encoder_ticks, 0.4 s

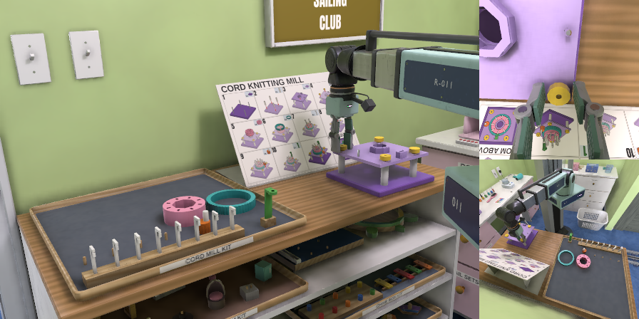R joints 73 92 77 77 0 -92 162, 233 -585 96, 0 0 -100, 82 57 0, 34. Torso joints 614. Base. Camera 471 619 421, 3 -96 -28, -100 -2 -5
2874,3093,77,77,2047,1002,3896,34,614,0,0,2048

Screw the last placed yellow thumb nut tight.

2874,3093,77,77,2046,1004,3232,34,614,0,0,2048
